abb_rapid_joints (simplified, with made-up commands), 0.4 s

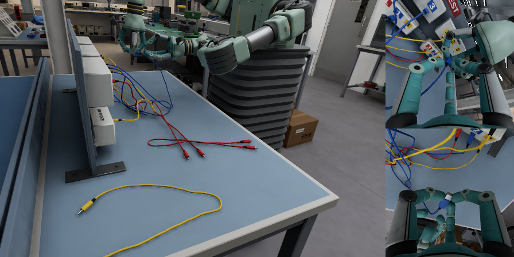R joints 109 13 -113 73 -99 90 -53, 599 -67 185, 10 -2 -99, -13 -99 0, 11, tips 0 -18 132, 10 6 131, -9 8 131. L joints 70 11 -98 121 28 -130 -44, 540 -47 204, 99 -15 -9, 8 -3 100, 26, tips 0 21 147, 18 -11 147, -18 -10 146. Torso joints 402. Base. Camera 828 945 384, -42 -79 -46, -90 43 8
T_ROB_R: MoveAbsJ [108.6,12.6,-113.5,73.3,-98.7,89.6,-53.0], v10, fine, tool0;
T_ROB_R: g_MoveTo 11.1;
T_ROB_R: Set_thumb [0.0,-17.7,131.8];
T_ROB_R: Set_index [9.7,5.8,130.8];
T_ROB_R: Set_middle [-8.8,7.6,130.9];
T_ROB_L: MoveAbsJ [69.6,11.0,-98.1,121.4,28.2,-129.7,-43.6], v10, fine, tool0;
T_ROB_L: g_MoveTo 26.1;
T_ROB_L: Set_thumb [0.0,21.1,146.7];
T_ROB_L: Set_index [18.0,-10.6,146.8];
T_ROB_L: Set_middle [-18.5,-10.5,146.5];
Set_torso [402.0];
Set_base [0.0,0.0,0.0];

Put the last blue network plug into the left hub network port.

T_ROB_R: MoveAbsJ [108.5,12.7,-113.5,73.5,-98.7,89.5,-52.9], v10, fine, tool0;
T_ROB_R: g_MoveTo 0.0;
T_ROB_R: Set_thumb [0.0,-6.7,124.8];
T_ROB_R: Set_index [9.1,-0.5,128.5];
T_ROB_R: Set_middle [-9.8,-1.4,128.9];
T_ROB_L: MoveAbsJ [73.4,9.8,-102.5,114.4,26.1,-121.6,-42.3], v80, fine, tool0;
T_ROB_L: g_MoveTo 26.5;
T_ROB_L: Set_thumb [0.0,20.9,146.6];
T_ROB_L: Set_index [17.9,-10.5,146.9];
T_ROB_L: Set_middle [-18.6,-10.4,146.4];
